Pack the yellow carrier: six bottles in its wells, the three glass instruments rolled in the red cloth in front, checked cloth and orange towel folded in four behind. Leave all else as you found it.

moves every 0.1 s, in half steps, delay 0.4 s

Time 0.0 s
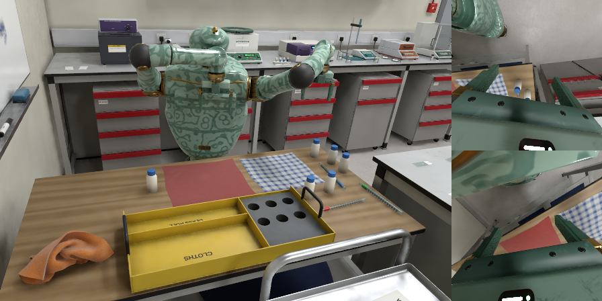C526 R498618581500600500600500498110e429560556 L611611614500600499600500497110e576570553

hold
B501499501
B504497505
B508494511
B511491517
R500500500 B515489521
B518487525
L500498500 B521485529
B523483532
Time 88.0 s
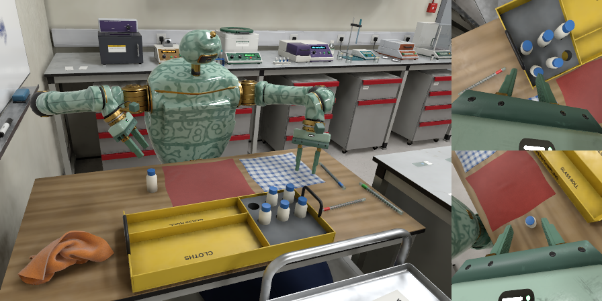C526 R440627496557582499497501400059e346600531 L571627475488594467406501535040e599592561

R504508501 L546512509508532490500
R504508501 L546512509510530489500
R504506499 L545512507510530489500
R504506499500500500496 L545512507510532489500
R504508501 L545514507510532489500
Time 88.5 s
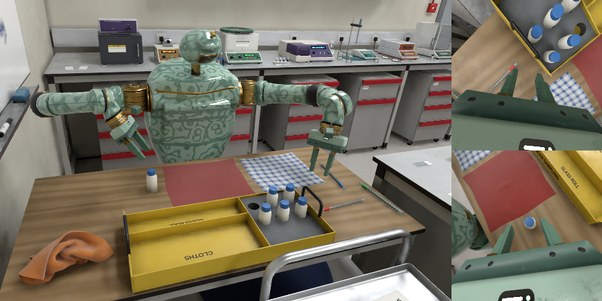C526 R441629496557582498497500400056e347600530 L582630477486597480420501560037e597589560

R504508501 L546514509507530488497
R504508499 L546512509507530488500
R504508499500500500497 L548514508510530489500
R504508501 L543524505510528491500
R504508501 L541538506506524492500
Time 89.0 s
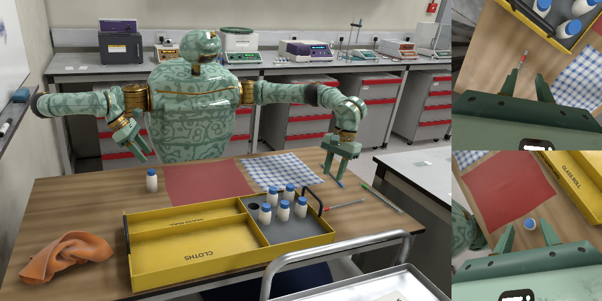C526 R443632496557582498497500400052e347601529 L595633478492599492441501580036e594587555

R504506501 L533548506503514495500
R502506499 L524552504
R502504499 L513542503
L507530502499500498500
L504514501
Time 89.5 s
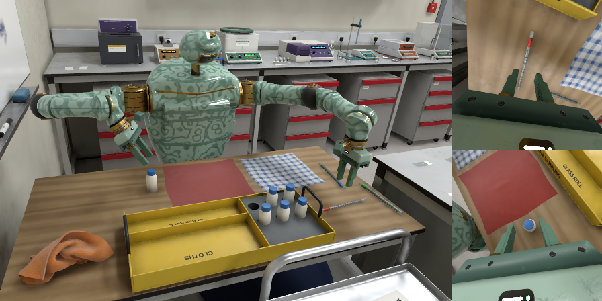C526 R444634495557582499497500400049e348601528 L606640480499600500462499593034e590589551

hold
hold
hold
hold
hold
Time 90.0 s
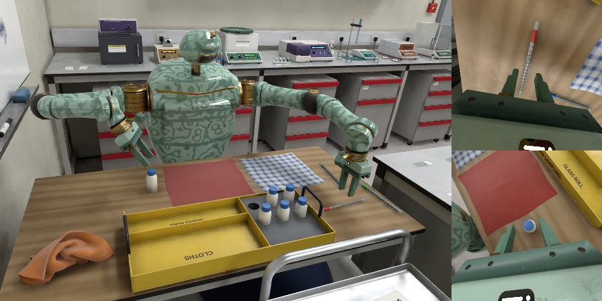C526 R444635495557582498497500400049e348601528 L609649480500600500463500593034e591594550

hold
hold
R499498502
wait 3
R504510501499500498497
R509522502
R511532501500500500496
R511536501500500500495
